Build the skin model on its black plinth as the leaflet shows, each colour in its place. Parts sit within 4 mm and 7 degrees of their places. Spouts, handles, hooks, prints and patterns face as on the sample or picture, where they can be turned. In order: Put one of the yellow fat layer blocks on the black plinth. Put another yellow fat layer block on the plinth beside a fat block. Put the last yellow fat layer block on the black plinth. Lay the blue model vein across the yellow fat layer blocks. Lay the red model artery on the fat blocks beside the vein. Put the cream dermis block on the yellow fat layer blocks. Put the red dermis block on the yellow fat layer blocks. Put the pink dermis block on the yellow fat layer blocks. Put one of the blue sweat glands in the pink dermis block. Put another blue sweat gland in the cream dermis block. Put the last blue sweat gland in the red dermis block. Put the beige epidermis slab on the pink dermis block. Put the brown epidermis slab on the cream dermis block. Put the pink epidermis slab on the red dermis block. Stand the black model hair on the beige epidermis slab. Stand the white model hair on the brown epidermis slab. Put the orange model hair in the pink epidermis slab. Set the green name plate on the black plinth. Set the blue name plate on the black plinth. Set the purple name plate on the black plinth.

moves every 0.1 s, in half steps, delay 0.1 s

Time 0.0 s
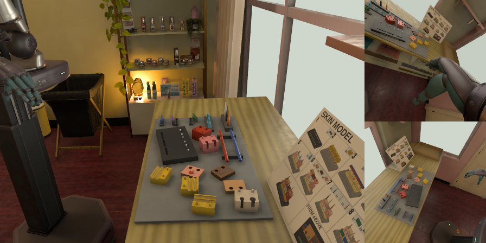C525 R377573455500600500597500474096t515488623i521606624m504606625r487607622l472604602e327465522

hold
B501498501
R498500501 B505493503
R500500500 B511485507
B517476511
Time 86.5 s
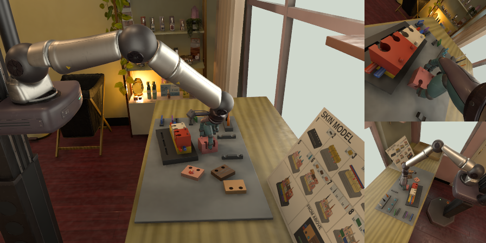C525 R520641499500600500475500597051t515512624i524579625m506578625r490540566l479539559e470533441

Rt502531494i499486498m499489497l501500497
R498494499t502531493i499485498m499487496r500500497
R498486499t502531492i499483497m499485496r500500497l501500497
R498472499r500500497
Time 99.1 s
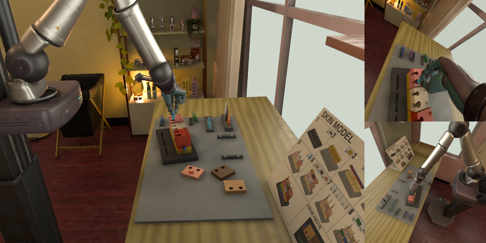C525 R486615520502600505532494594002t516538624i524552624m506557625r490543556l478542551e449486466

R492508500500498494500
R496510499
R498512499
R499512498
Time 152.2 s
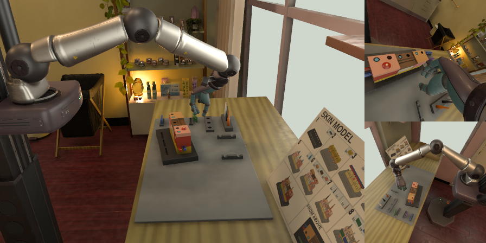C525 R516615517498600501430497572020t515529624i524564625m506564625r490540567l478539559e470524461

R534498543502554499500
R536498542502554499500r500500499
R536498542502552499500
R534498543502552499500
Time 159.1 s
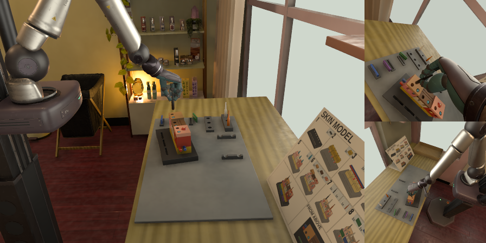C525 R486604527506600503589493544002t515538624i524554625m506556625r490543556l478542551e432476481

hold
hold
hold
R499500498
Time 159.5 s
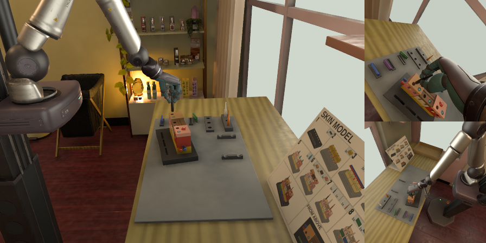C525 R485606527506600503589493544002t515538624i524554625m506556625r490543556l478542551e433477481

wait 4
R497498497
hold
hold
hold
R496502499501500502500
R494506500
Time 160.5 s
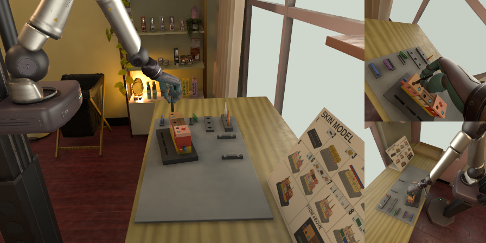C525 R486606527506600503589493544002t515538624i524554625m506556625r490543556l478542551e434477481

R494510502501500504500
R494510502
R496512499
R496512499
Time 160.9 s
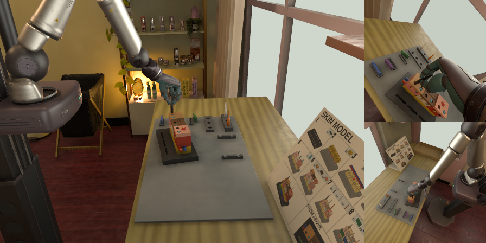C525 R485608528504600503590495544002t515538624i524554625m506556625r490543556l478542551e435478481

R498514499
R498514499
R499514498
R499514496
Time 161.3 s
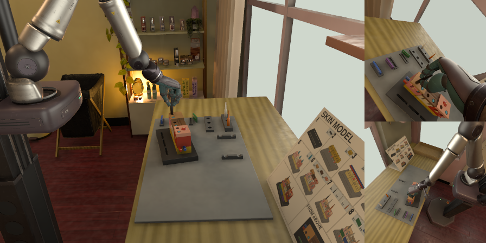C525 R485610528504600503590495544002t515538624i524554625m506556625r490543556l478542551e437479482

R499514496
R497514497
R498514499
R498514499
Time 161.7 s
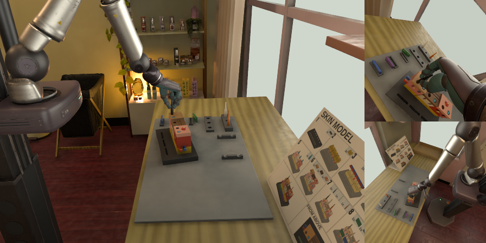C525 R485612528504600503590495544002t515538624i524554625m506556625r490543556l478542551e439481482

R498514499t501512496m499492496e518514497
R498514499
R498514499
R497516497
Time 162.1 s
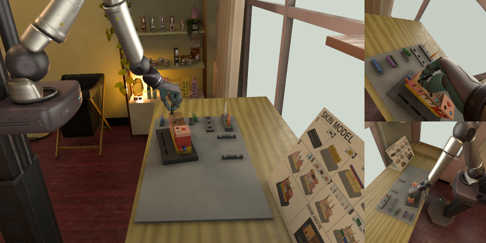C525 R485615528504600503590495544002t515538624i524554625m506556625r490543556l478542551e442483482

R497516497
R497514497
R499514498
R498512499
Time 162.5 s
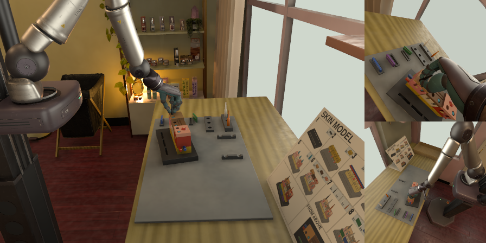C525 R485617528504600503590495544002t515538624i524554625m506556625r490543556l478542551e444485482

hold
R498502499
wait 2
Rt500506498i499497499m500496498
R499496498t500501500i500499500m500499500
R499494498t500498500i500502500m500502500
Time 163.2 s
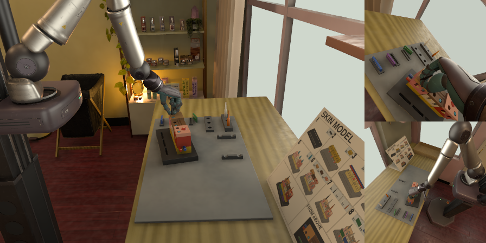C525 R485619528504600503590495544003t515537624i524554625m506556625r490543556l478542551e445486482

R499492498t500496500i500504500m500504500
R499488498t500491499i500508499m500509499r500499502l500499501
R498478499t500491500i501513500m500510500r500497503l500500503
R498458499t500495500i500508500m500506500r500498506l500499504
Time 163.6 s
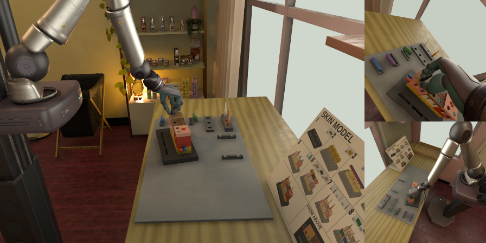C525 R485617528504600503590495544015t515531624i524560625m506562625r490542557l478541552e444485482

R498440499r500499504
R502428501r500500503l501498505
R509428504t500501500m501500500r500500505l501498505
R527440518500498500500t500506499i499498499m501498499r500500503l501499503
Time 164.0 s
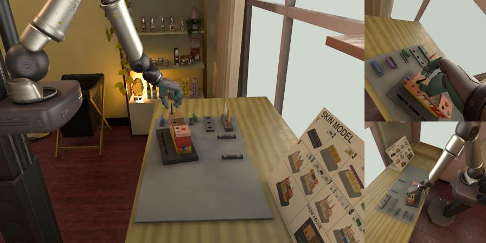C525 R485610528504600503590495544023t515528624i524566625m506566625r490540562l478540556e438480481

R549458529t500499500i499500500m501500500r500500503l500500502
R574476547500496500500t500504500i500498500m500498500r500500501l500500499
R596488560t501507498i500496499m499496499r500501498l500500498
R611494568499496498500t501512497i499494499m499494498r500500497l501500497
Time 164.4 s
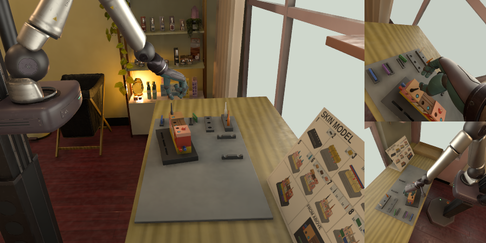C525 R492603532504600503589495545021t515530624i523565625m507566625r490540566l479539560e432477484

R616496573499496498500t500496501i500501501m500501501r500500501l500500501
R619496574499496498500t499492502r500500502
R619498576501496498500r500500502l500500502
R619504576501496496500r500500501
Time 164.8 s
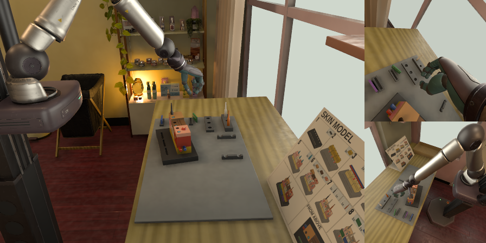C525 R512602545504600503588495547019t515531624i523564626m506564625r490540566l478539559e435488502

R619514576501494496500
R619532574
R616548573499496498500
R604564564499496498500
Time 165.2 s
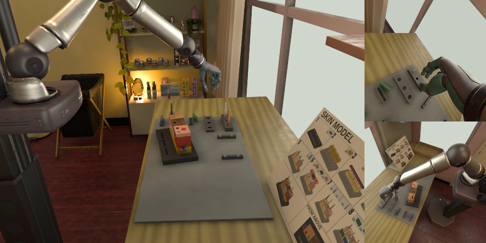C525 R532605557505600503587494549021t515529624i524565626m506565626r490540566l479539559e441506513

R585570554e546652533
R557568537501498498500
R535560522
R517544508
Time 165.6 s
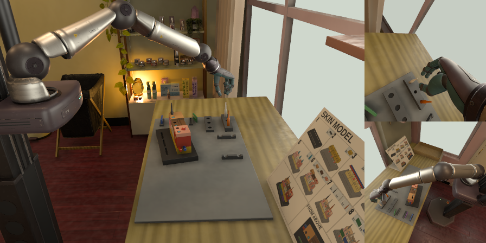C525 R545616566505600502586495551021t515529624i524565626m506565626r490540566l479539559e448527517

R506530500
R501516498
hold
hold
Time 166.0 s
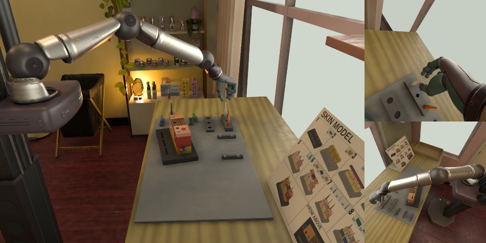C525 R546621566505600503586494551021t515529624i524565626m506565626r490540566l479539559e449530517

hold
hold
R499506498
R499518498
R499536498
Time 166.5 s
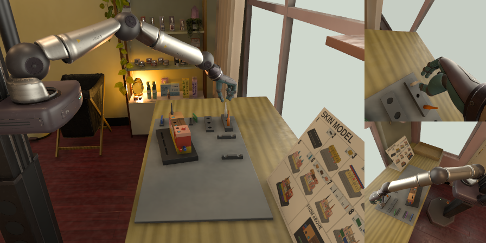C525 R547622567506600503586494551021t515529624i524565626m506565626r490540566l479539559e449532517

R499552498
R499558498
R498558499t500505500i500494500m500494500
R497546497
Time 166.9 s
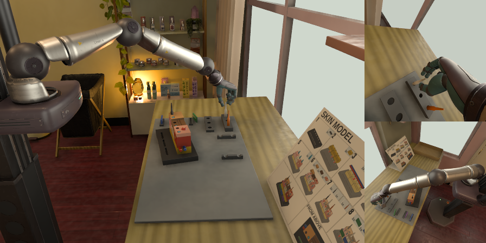C525 R547630567505600503586494551021t515529624i524565626m506565626r490540566l479539559e451539516

R497532497i500493499m500494499
Rt500504500i500493499m500494499
R498506499t500503500i500494500m500495500
Rt500504500m500496500
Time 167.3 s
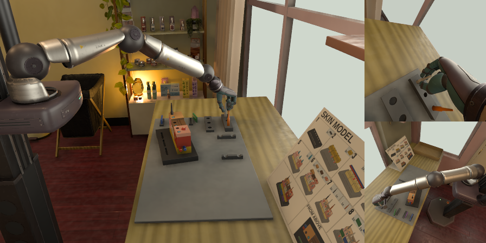C525 R547635567505600503586494551007t515534624i524556625m506557625r490540566l479539559e451542516

Rt500501500i500499500m499500500
Rt501506498i499498498m500498498r500500499
R497498497t501511496i499495497m500496497r500500497l500500497
R497494497t501514495i498494497m500494497l501500497
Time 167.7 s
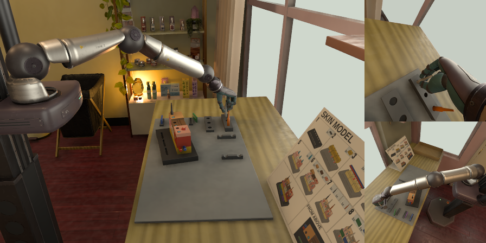C525 R547635567506600503586494551004t515536624i524555625m506555625r490540566l479539559e451542516

R497486497r500500497
R498476499i498494498r500500497l501501498
R498464499l501500498
R495450495i499493498r500500497l500500498
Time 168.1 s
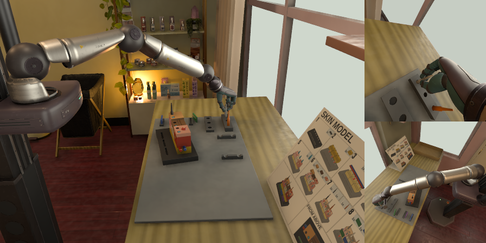C525 R547634566505600503586494551003t515537624i523555625m506555624r490540562l479540556e451540516

R489438490r500500497l500500498
R478428479500504500500
R464418464500510500500r500501497l500501498
R445412446500516500500
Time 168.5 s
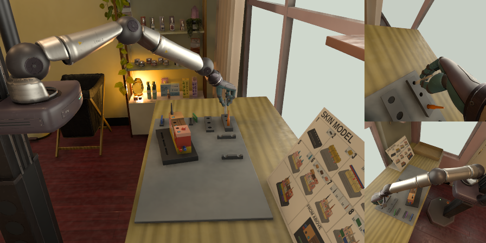C525 R545624565506600503586493550002t515537624i524554625m506555625r490540559l479540553e448528516

R426410430500522500500
R415416419500524500500r499501499l500501499
R406424411500526500500
R405440407501528502500
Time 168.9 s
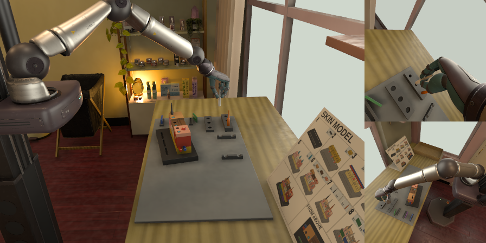C525 R535611555507600503591493540002t515537624i524554625m506555625r490541557l478541552e438506515

R403456405499528502500r500502499l500501499
R405474405499528502500
R405486407498528501500
R405496407498528501500
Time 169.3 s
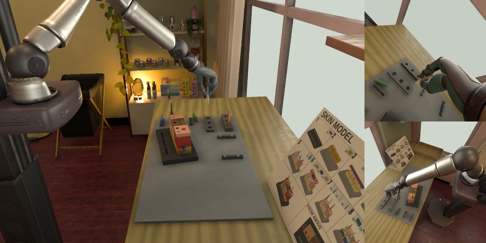C525 R522604543506600502596493528002t515537624i524554625m506555625r490543556l478542551e430495514

R405498407498528501500
R405500405500528500500
R405498405500528500500
R408500408500528500500e451464486
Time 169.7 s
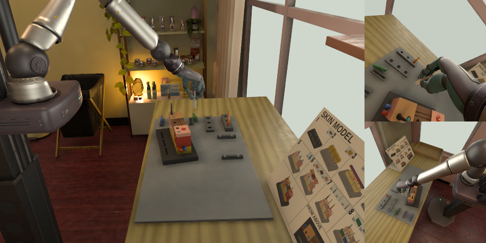C525 R505604527507600501599493511002t515537624i524554625m506555625r490543556l478542551e418485511

R412500416498526501500e454470489
R427500428498522501500e463476491
R442502443498518501500e474484494
R460510459e491494496
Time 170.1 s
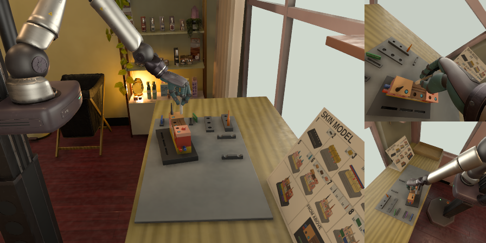C525 R492604514507600500600493498002t515537624i524554625m506555625r490543556l478542551e413480509

R475518476501506502500e506500498
R486520487e515506500
R494518493e515508500
Re511506501
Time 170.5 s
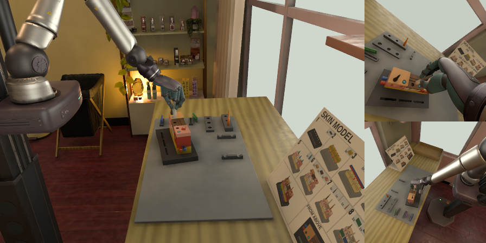C525 R489606511506600500600494494002t515537624i524554625m506555625r490543556l478542551e414480508

hold
hold
hold
hold
R498502501499500498500
